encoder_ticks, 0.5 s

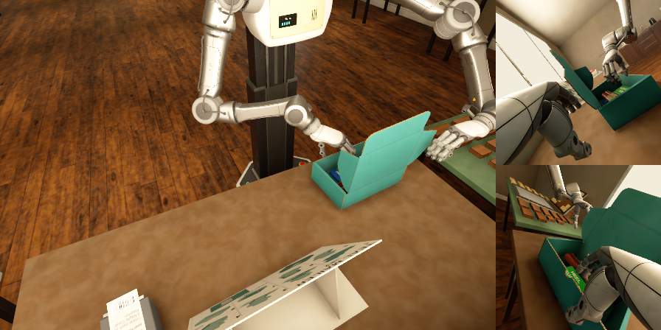R joints 8 26 -52 117 10 -52 24, 467 -11 872, 9 21 -97, 74 64 21, 69, tips 12 8 134, 25 94 135, 7 94 135, -12 94 131. L joints 54 49 -99 51 9 66 48, 649 242 921, 5 -54 -84, -7 84 -54, 69, tips 12 -8 134, 25 -94 135, 7 -93 135, -11 -94 131. Torso joints 866. Base. Camera 1080 -537 1595, -68 21 -70, 37 93 -8
2139,2341,1457,3382,2158,1454,2320,69,12,8,134,25,94,135,7,94,135,-12,94,131,2666,2608,922,2632,2148,2798,2592,69,12,-8,134,25,-94,135,7,-93,135,-11,-94,131,866,0,0,2048

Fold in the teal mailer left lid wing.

2136,2342,1457,3374,2157,1464,2317,70,12,9,134,25,94,135,6,94,134,-12,95,131,2666,2608,923,2635,2147,2794,2592,69,11,-8,134,25,-94,135,7,-93,136,-11,-95,131,866,0,0,2048
